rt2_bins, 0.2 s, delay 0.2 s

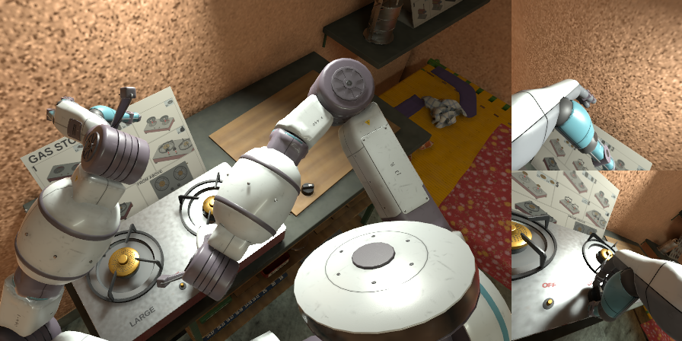R 455 159 98, -1 -5 -100, 92 -39 1, 33, tips 21 30 153, 30 84 154, 5 84 154. L 738 280 412, 70 -38 -61, -55 -83 -11, 119, tips 21 13 152, 30 -130 154, 6 -130 154. Camera 64 254 1013, 52 -27 -81, -44 -90 2

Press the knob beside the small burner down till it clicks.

0 128 128 141 128 128 128 140 128 122 128 128 135 128 128 135 128 128 128 128 128 128 128 0 128 128 128 128 128 128 128 128 128
